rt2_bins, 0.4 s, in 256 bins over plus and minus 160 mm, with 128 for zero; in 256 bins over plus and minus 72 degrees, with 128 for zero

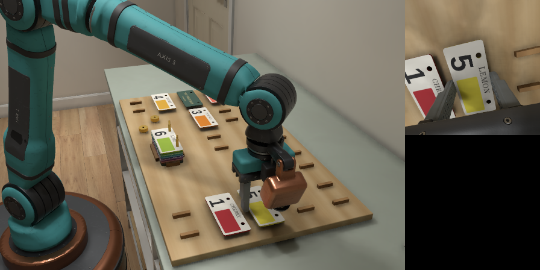R 708 -244 38, 0 1 -100, 92 39 0, 54. Camera 665 -916 565, -9 87 -49, 99 11 0

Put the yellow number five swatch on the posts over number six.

0 128 129 140 128 128 128 153
